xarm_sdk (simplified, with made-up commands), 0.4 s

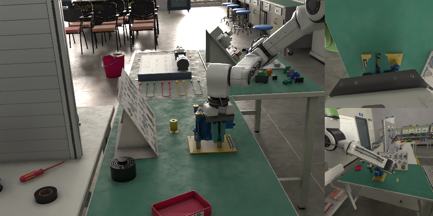R 653 -29 811, 1 0 -100, 99 15 1, 13. Base. Camera 839 1113 1369, 0 -93 -36, -100 2 -5
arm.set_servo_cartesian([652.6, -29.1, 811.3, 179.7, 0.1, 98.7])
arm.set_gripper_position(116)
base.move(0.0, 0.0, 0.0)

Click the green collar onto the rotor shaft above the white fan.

arm.set_servo_cartesian([670.2, -54.5, 909.1, 180.1, -0.2, 99.2])
arm.set_gripper_position(0)
base.move(0.0, 0.1, 0.0)
